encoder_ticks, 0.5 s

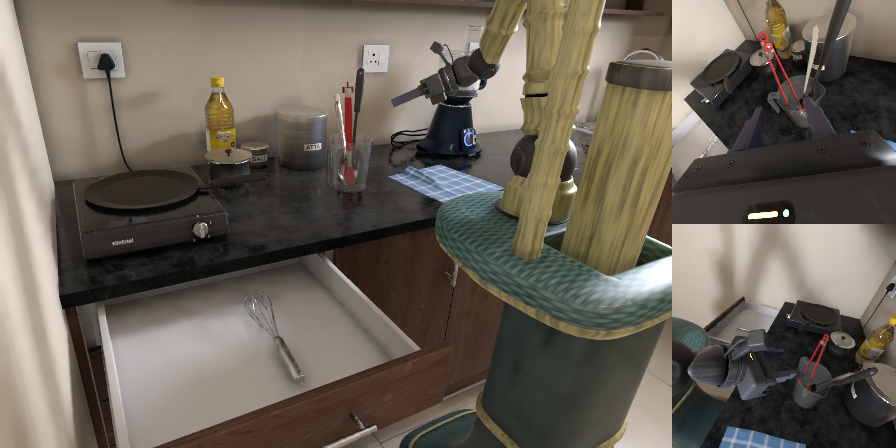R joints 15 13 -6 132 90 56 47, 505 22 393, 60 64 -48, 68 -72 -10, 53. Torso joints 674. Camera -503 776 620, 78 -45 -43, -48 -87 4
2224,2196,1974,3553,3077,2683,2581,53,674

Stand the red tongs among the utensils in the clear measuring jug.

2252,2167,1953,3564,3023,2715,2602,53,674
